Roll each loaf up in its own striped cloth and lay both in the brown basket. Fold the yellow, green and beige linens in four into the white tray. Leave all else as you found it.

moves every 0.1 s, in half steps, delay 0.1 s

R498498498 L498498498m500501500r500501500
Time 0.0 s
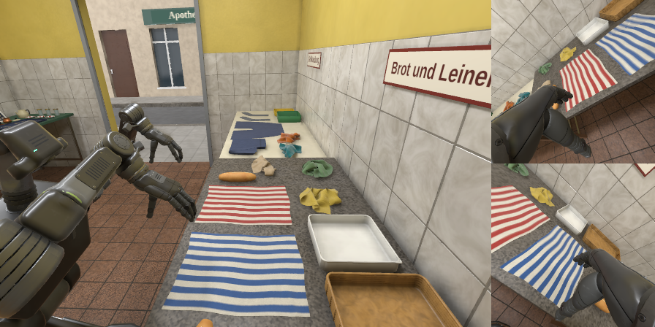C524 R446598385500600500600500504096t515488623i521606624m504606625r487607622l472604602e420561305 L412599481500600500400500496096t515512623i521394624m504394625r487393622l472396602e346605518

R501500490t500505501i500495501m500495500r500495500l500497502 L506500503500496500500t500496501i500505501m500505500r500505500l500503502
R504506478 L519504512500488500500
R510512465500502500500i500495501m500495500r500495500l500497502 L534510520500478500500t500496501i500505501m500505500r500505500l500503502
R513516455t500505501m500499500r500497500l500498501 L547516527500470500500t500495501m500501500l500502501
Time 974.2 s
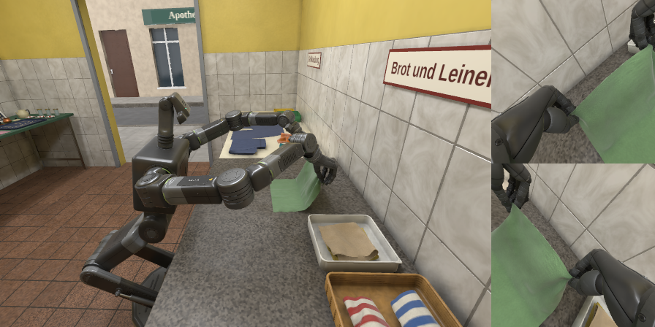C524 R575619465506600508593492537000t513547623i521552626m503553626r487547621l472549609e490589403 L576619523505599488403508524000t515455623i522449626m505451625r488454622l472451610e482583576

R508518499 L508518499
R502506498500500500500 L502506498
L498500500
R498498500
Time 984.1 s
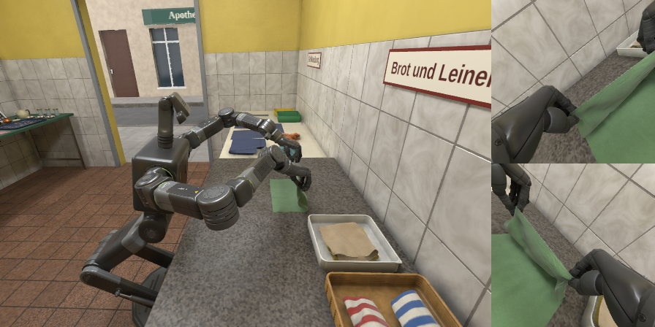C524 R551625465522597514591475532000t513547623i521552626m503553626r487547621l472549609e479592381 L556625523522596483406526524000t514455624i522449626m503452625r488454622l472451610e469582596

R474522499503500490500 L472522499499500492500
R472522499503500490500 L474522499497500492500
R472522499503500492500 L474522501497498492500
R474522499503500492500 L474522501497498490500
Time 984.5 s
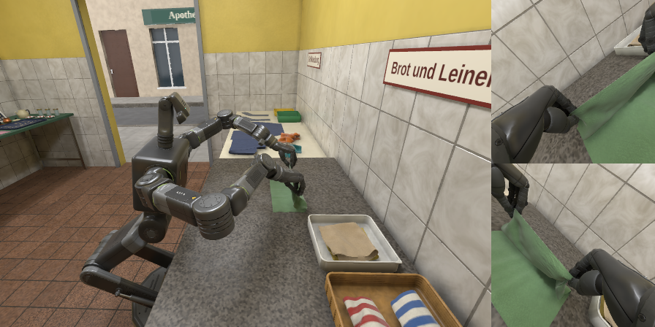C524 R546630464528595516590468531000t513547623i521552626m503553626r487547621l472549609e476596377 L551630523528594482408532523000t514455624i522449626m503452625r488454622l472451610e467586600

R474522499503500492500 L474522499497500490500
R474522497503502490500 L474522499497500492500
R474522499503502490500 L474522499497500492500
R474522499503500492500 L474522499497498492500e491520513
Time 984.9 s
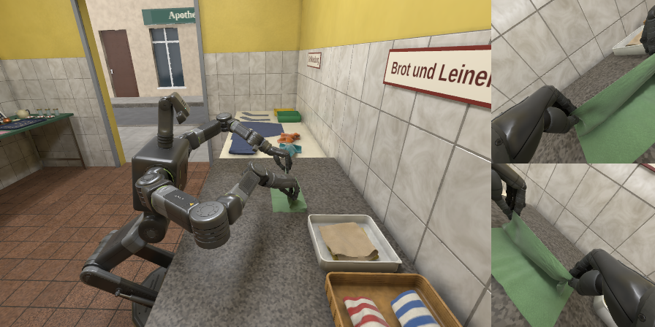C524 R541635464535592518587461529000t513547623i521552626m503553626r487547621l472549609e474601374 L546635523535592480410538522000t514455624i522449626m503452625r488454622l472451610e464592604

R476520499503500494500 L476520499499498494500
R478518500503500494500 L478518500499500494500
R482516498 L482514500498500496500
R486510498500500496500 L486508500498500496500
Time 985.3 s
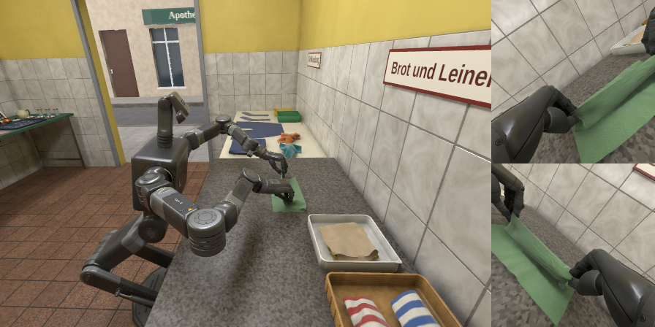C524 R537640464538590519586458529000t513547623i521552626m503553626r487547621l472549609e472604372 L542639523539590479412543521000t514455624i522449626m503452625r488454622l472451610e463595606

hold
hold
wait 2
R498498500 L498498500
R496502500 L494502499
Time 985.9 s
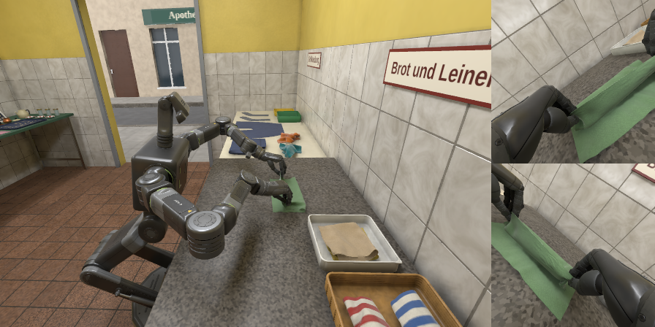C524 R536640464539590519585457529000t513547623i521552626m503553626r487547621l472549609e471605372 L541640523539590479412543521000t514455624i522449626m503452625r488454622l472451610e462596607

R492504499502500498500 L492504501
R488506499502502496500 L488508501498498498500
R484508498502502496500 L484510500498498496500
R482508498502502496500 L482510500498498496500
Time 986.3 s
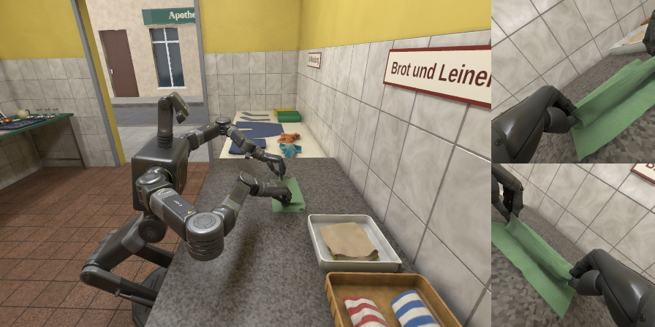C524 R535642464541589520585455528000t513547623i521552626m503553626r487547621l472549609e471607371 L540642523540589479413544520000t514455624i522449626m503452625r488454622l472451610e461599607

R482506498502502496500 L482506500498498496500
R482504498500502496500 L482504502498498496500
R482504498500502496500 L482502502
R482504498 L482504502498498498500
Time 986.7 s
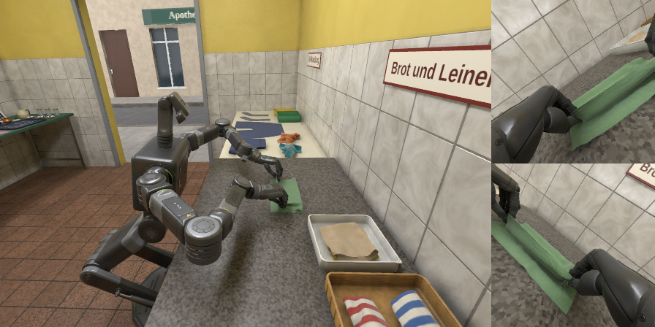C524 R532643463543588520584453526000t513547623i521552626m503553626r487547621l472549609e469609370 L536643523543588479414547518000t514455624i522449626m503452625r488454622l472451610e460601609

R482502498502502498500 L482502500498498496500
R480502498 L482502500
R482500498500502496500 L484500502500498498500
R486500496 L486500502500498498500
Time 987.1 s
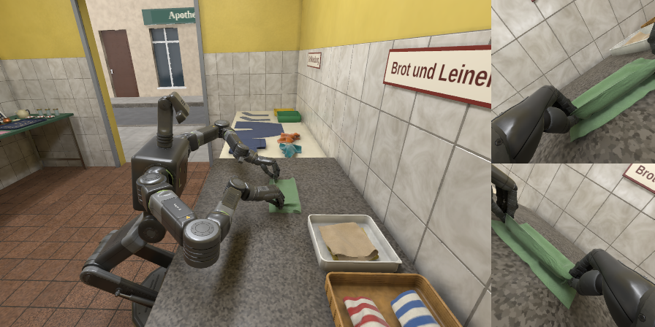C524 R528644463545587520584451524000t513547623i521552626m503553626r487547621l472549609e468610369 L533644523545587479414549517000t514455624i522449626m503452625r488454622l472451610e459603610

R488500497 L490498501
L494498499
hold
hold
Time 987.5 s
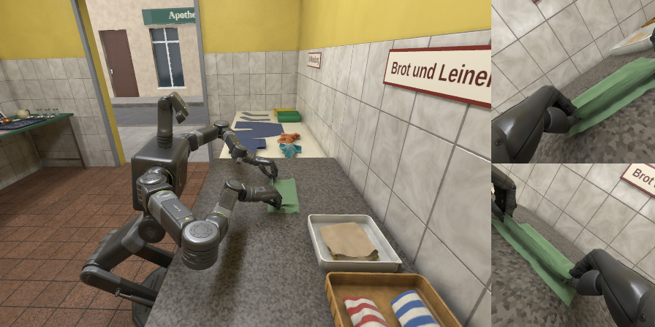C524 R526644463546587520583450524000t513547623i521552626m503553626r487547621l472549609e468611369 L531644523546587479414549516000t514455624i522449626m503452625r488454622l472451610e458603610

Li497521490
R498496500t506526486i498482492m502491495r500502500l500502500 Lt505473486i497518492m502507496r499497500l500498500
Rt504508495i499495497m501500498r500508501l499506500 L498496500t503490495i499505497m501497499r499492500l499494500
R498496500t502489500i500508499m501509499r499514500l499513501 Lt501510500i500491500m501489499r500488500l499482501
R498494500t502483501i500514500m500511499r500517501l500514500 L498494500t501515501i500487500m500488500r500485501l500487500
Rt503481502i499513499m500511500r501511500 Lt502517501i499485500m500486500r500489500
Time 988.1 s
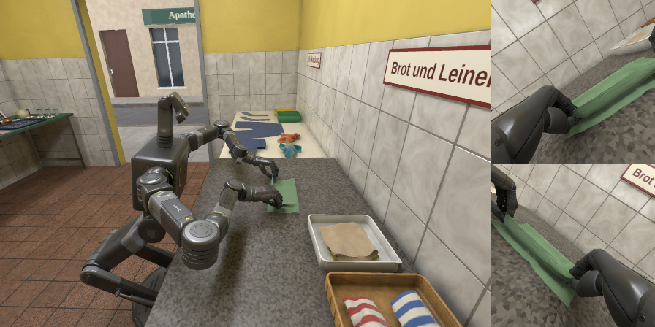C524 R526644463546587520583450524000t513542623i521556625m504558625r487557622l471558610e468611369 L531644523546586479414549516000t514459623i522445626m504445625r487444621l471439610e458603610

Rt501488501i500507500m500505500r501505500l501506499 L498494500t500510501i499492500m500492501l501496499
R498496502t500497501i500501500 Lt500503500i499498499m500497500
Rt500501500
Ri500498500 Lt500499500i500501500
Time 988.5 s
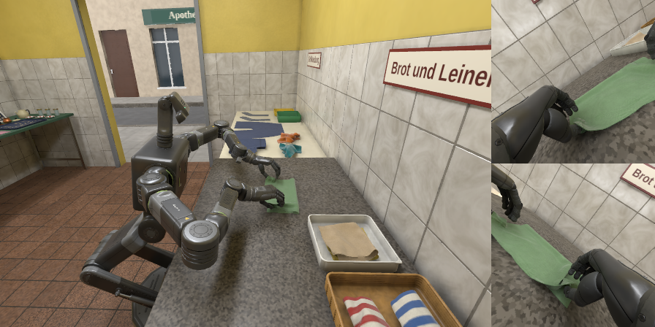C524 R526643463546587520583450524022t515528625i521566625m504565625r488565622l472566609e468610369 L531643523546586479414549516022t515472624i521435625m504435625r487436621l472433609e458603610

Ri500499500
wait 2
R494498497500500504500 L494500501502500504500
R488500497497498510500 L488500501501500508500e500482500
R482498496494496513500 L484498500503502512500e500476498
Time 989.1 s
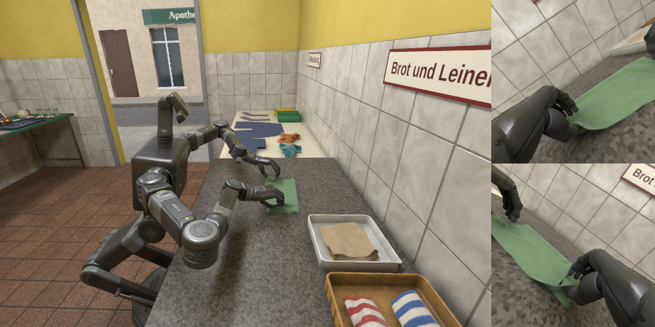C524 R526644463544588520584452524020t515529624i521564625m504565625r488565622l472567609e468609369 L531644523544587480413547517021t515471624i521435625m504436625r487435621l472433609e458601610

R478498496494496515500e498474498 L480496500504502517500
R476498495494498515500 L476498499504502515500
R474498497495498511500 L474498499503502512500
R472498497497498510500 L472498501503502510500
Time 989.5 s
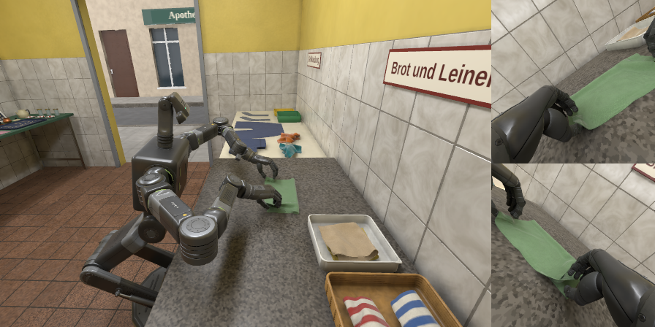C524 R521644462534593517588462528020t515529624i521564625m504565625r488565622l472567609e467605368 L526644523534592481409538519021t515471624i521435625m504436625r487435621l472433609e457597610

R470496495497498508500 L474496503503500506500
R470496495497498506500 L474496503501500506500
R472494497497498506500 L474494501501500506500
R476494497499500506500 L475492503502500504500
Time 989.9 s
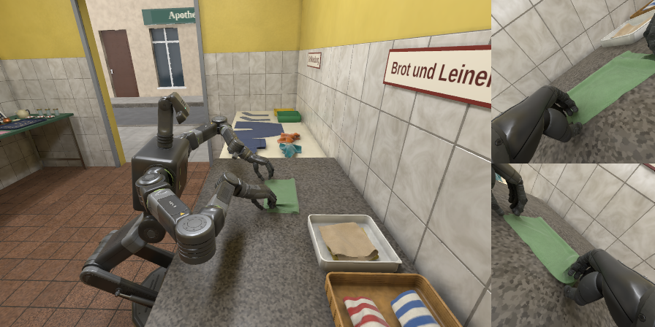C524 R515644461529595515590468530020t515529624i521564625m504565625r488565622l472567609e466604367 L520644524529594482407532520021t515471624i521435625m504436625r487435621l472433609e456596611

R480490496499502506500 L477490504
R482486496 L481486506500500502500
R484480496498502504500 L481482508500502504500
R486476496497502506500 L481476510
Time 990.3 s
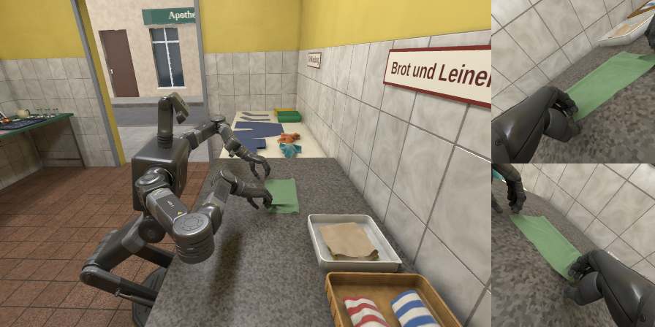C524 R511642460526596514591471530020t515529624i521564625m504565625r488565622l472567609e465602367 L516642525527595483407530520021t515471624i521435625m504436625r487435621l472433609e453595613

R486474496 L481472510502500502500
R488472497500502504500 L485472510
R490474497500502504500 L487474509
R494478497 L491480507500500502500
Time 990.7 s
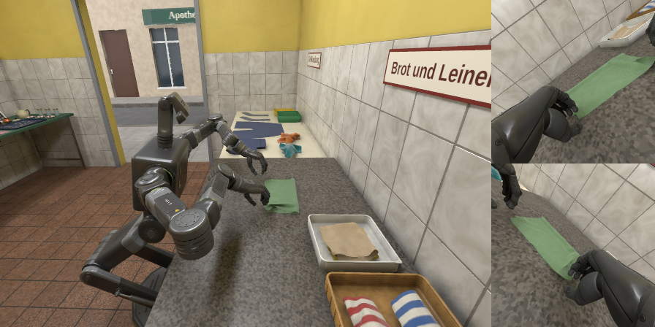C524 R508636459522597513592475529020t515529624i521564625m504565625r488565622l472567609e464598366 L513636527525595483406529520021t515471624i521435625m504436625r487435621l472433609e449593615

R498486498498500502500 L493486505
R498492498
R498496500500500500500
L498496500
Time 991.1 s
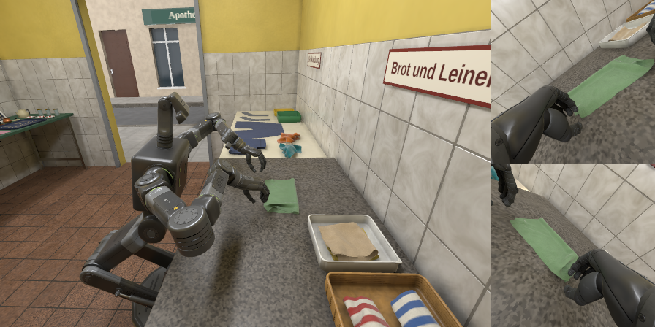C524 R508634459521597512593476529020t515529624i521564625m504565625r488565622l472567609e464597367 L512634528525595483406528520021t515471624i521435625m504436625r487435621l472433609e448592615

hold
R500496500500502500500t500495500i500505500m500504500r500505500l500505500 L498496502
R504490504500510502500t500490500i500510500m500510500r500510500l500511500 L495492506e491490505
R509482509500518502500t500488500i500512500m500512500r500511500l500511500 L493484513
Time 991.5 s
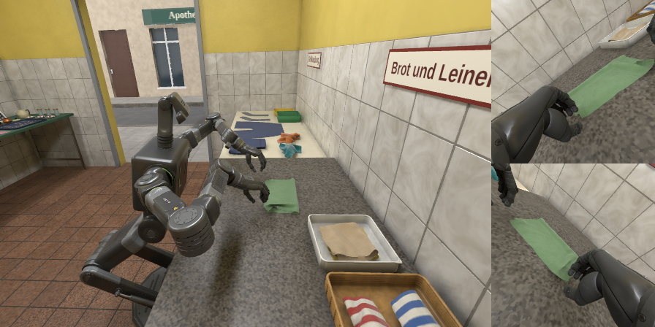C524 R508634459521597512593476527025t515527624i521567625m504567625r488567622l472569609e466597368 L512634528525595483406528520021t515471624i521435625m504436625r487435621l472433609e447592616

R514476516500526504500r500508500l500508500 L490478521500498502500
R518472518500532504500 L489476525
R520472520498534504500 L489474527500498502500
R518476518498534504500e546464561 L489474527
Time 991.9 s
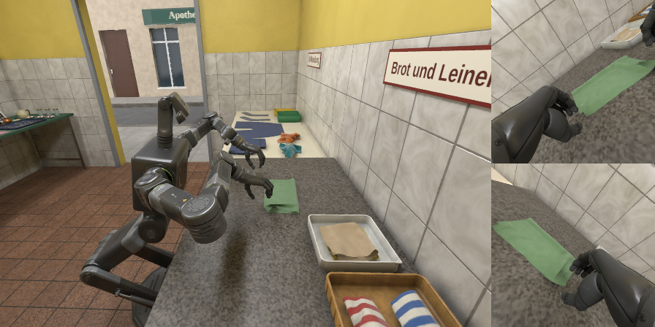C524 R512629462521598508597479508045t515517624i521577625m504578625r488577622l472579609e476591378 L510630533524596483406527519021t515471624i521435625m504436625r487435621l472433609e441591618

R516478518500534504500e539466563 L489474527500498500500
R518480518500534504500e536470560 L489474525500498502500
R518482520498532504500e533472562 L489474525498498502500
R518484518498532504500e525464561 L491476525
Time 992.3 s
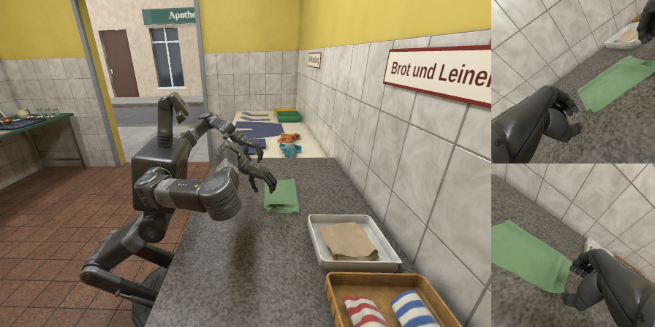C524 R516625466518598502597482484046t515517624i521577625m504578625r488577622l472580609e483584391 L508625538523596483405526518021t515471624i521435625m504436625r487435621l472433609e434592621

R518486518500534504500e518454558 L491476527500498502500
R518486518500534504500e510450559 L491476527500496502500
R516488518500534504500e507452561 L491476525
R516494516497534506500e505458561 L491480525500498502500
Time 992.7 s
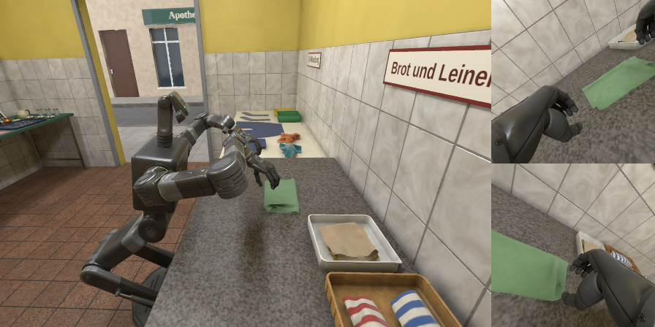C524 R520623470515599497591485461046t515517624i521577625m504578625r488577622l472580609e486575404 L506620545522596483404525516021t515471624i521435625m504436625r487435621l472433609e428594622

R518492518500534504500e503462561 L493476525
R518494518500532504500e501466561 L493478527500498502500
R516496516500532502500e499470560 L493478527500496500500
R516498516502534502500e497472560 L493480525500496500500
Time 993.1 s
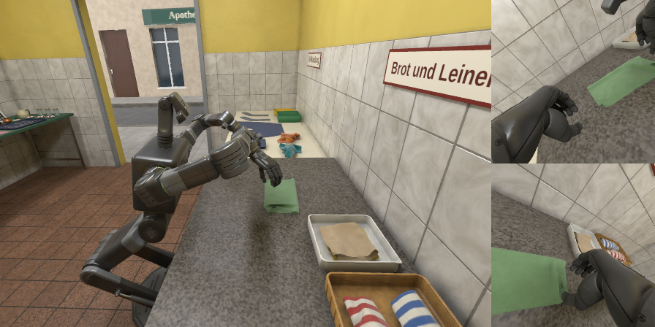C524 R524622474510599493579488439046t515517624i521577625m504578625r488577622l472580609e486567417 L505616551522596482404524514021t515471624i521435625m504436625r487435621l472433609e424596624

R516500518504534502500e497478560 L493480525500496502500
R518502518504534502500e496480558 L493480525
R516506518504534502500e498488558 L493482527502496500500
R516506518504534500500e498494554 L495480528502496500500
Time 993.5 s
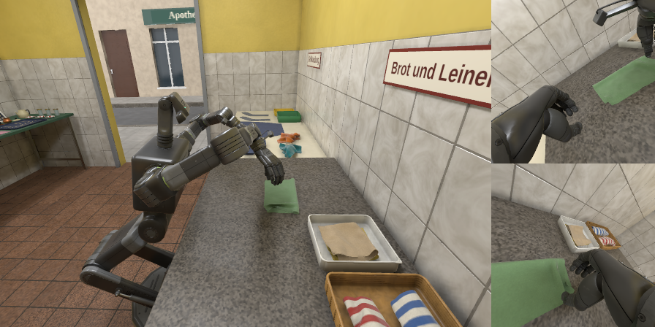C524 R528623478506600493561491421046t515517624i521577625m504578625r488577622l472580609e485563429 L504612557521596483404523512021t515471624i521435625m504436625r487435621l472433609e420597624

R516510518504532500500e504508551 L495480528500496502500
R516512516504532500500 L493482527500496502500
R516516518504534500500 L493482527502496500500
R514518518506534501500e518540542 L495482526502496500500
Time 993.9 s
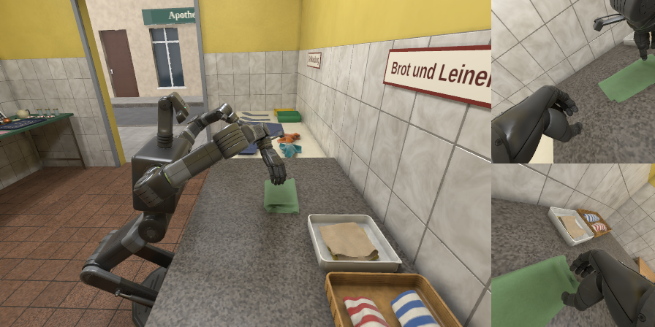C524 R532625482504600494540493408046t515517624i521577625m504578625r488577622l472580609e487566439 L503609563521596484403523509021t515471624i521435625m504436625r487435621l472433609e417599625

R514520518506532501500e520550536 L495482528500496502500
R514522518504532500500e518552540 L495484528500496502500
R516522518504534500500e511542549 L495484528500496500500
R514524520504534500500e500530556 L495484528500496500500
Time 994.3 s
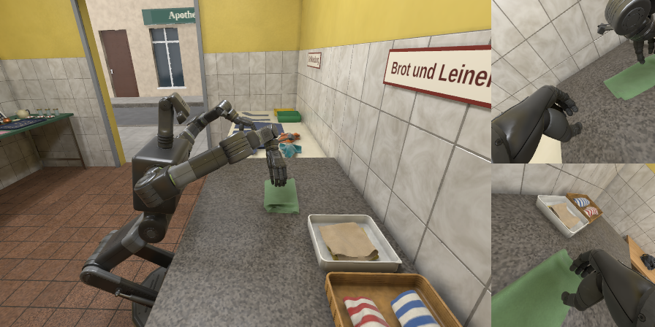C524 R535630487502600497516497401046t515517624i521577625m504578625r488577622l472580609e490576448 L502606569521597485403522506021t515471624i521435625m504436625r487435621l472433609e415600625

R512524517504530502500e494526554 L495486526500496502500
R511522513504524500500e497524548 L496486522502496502500
R507518509502520500500e496524538 L498488516
R503512506502514500500e495516530 L497492510
